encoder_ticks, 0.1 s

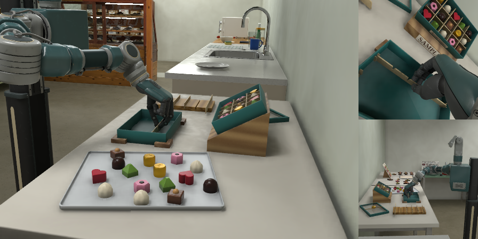R joints 82 42 -92 123 -134 72 -111, 486 -21 29, 0 -1 -100, 95 32 0, 0, tips 15 38 124, 23 54 125, 6 53 125, -10 40 63, -21 40 56. Torso joints 642. Base. Camera 992 -927 352, -42 86 -29, 90 44 3
2982,2524,997,3452,525,2871,787,0,15,38,124,23,54,125,6,53,125,-10,40,63,-21,40,56,642,0,0,2048

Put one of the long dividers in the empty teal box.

2982,2525,997,3452,525,2871,787,1,15,37,124,23,55,125,6,54,125,-10,40,63,-21,40,57,642,0,0,2048
